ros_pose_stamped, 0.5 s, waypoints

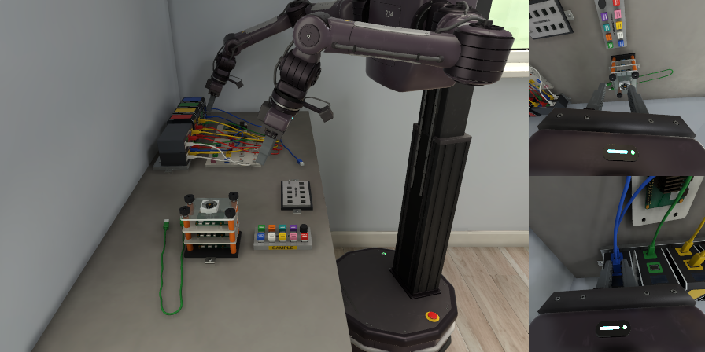R 597 -592 83, 39 -11 -91, 26 96 0, 16. L 555 292 250, 34 -17 -93, 47 88 1, 40. Base. Camera 734 1112 640, -19 -86 -47, -97 23 -3
right_pose: {position: {x: 0.5972, y: -0.5918, z: 0.0825}, orientation: {x: 0.130, y: 0.969, z: -0.029, w: 0.206}}
right_gripper: {position: 0.0163}
left_pose: {position: {x: 0.5551, y: 0.2921, z: 0.2496}, orientation: {x: 0.239, y: 0.952, z: -0.043, w: 0.187}}
left_gripper: {position: 0.0402}
base: {forward: 0.0000, left: 0.0000, turn_left: 0.000}

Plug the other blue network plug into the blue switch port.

right_pose: {position: {x: 0.5862, y: -0.5859, z: 0.1035}, orientation: {x: 0.121, y: 0.971, z: -0.026, w: 0.205}}
right_gripper: {position: 0.0177}
left_pose: {position: {x: 0.5551, y: 0.2925, z: 0.2494}, orientation: {x: 0.239, y: 0.952, z: -0.044, w: 0.187}}
base: {forward: -0.0001, left: 0.0001, turn_left: 0.000}
